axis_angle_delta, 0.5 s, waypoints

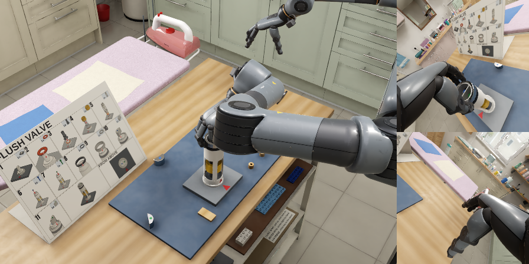R 557 -404 1094, 0 0 -100, 100 0 0, 96, tips 17 -13 122, 29 106 123, 6 107 125, -18 107 121. L 529 66 1059, -1 0 -100, -61 -80 0, 55, tips 17 -10 124, 27 -82 125, 6 -81 125, -13 -40 66. Base. Camera 143 916 1940, 34 -65 -68, -89 -45 0

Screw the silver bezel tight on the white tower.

right position: 0.0 0.0 0.0
left position: 0.0 0.0 0.0; rotation: -0.01 0.00 -1.00 59.1; gripper: 3.8; thumb: 0.0 -1.2 -0.1; index: 0.0 0.6 0.0; middle: 0.0 0.6 -0.1; ring: 0.0 0.0 -0.5
base: 0.0 0.0 0.0
